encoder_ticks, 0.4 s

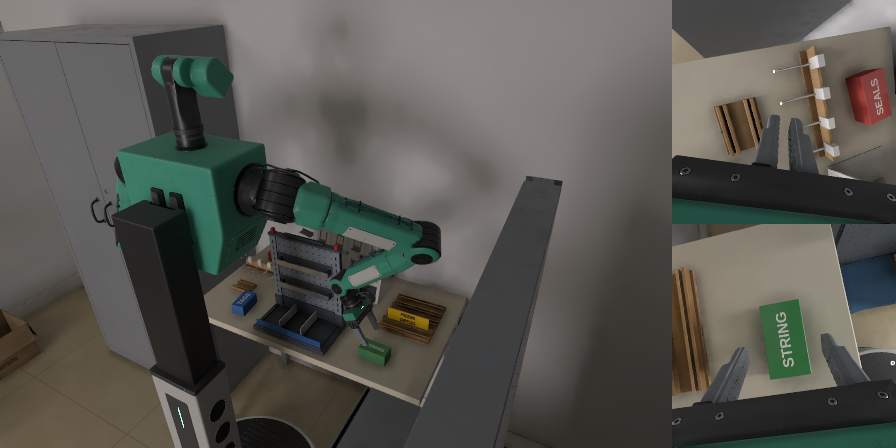R joints 53 49 -118 106 37 -78 -4, 334 -365 98, -1 -47 -88, -100 2 0, 76. L joints 7 38 -39 105 12 -80 112, 488 308 147, 32 22 -92, 90 -38 22, 11. Torso joints 922. Base. Camera -706 -856 1149, 76 44 -48, 49 -87 -4
2656,2602,702,3254,2467,1156,2001,76,2133,2483,1606,3238,2182,1143,3318,11,922,0,0,2048

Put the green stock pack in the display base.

2625,2580,703,3193,2456,1193,1997,76,2133,2482,1606,3238,2182,1143,3318,11,922,0,0,2048
